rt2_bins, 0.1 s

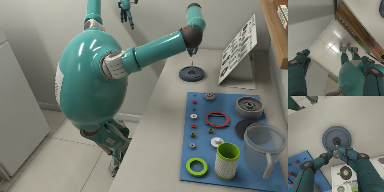R 532 -111 153, -1 -1 -100, 82 57 -1, 13, tips 0 -16 145, 12 13 147, -12 16 147. L 287 237 278, 0 0 -100, 0 -100 0, 126, tips 0 75 145, 12 -74 147, -12 -74 147. Base. Camera -142 -1112 767, 27 75 -60, 91 -40 -9

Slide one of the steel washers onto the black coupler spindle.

0 128 128 127 128 128 128 255 128 128 128 128 128 128 128 128 128 128 128 128 128 128 128 0 128 128 128 128 128 128 128 128 128 128 128 128
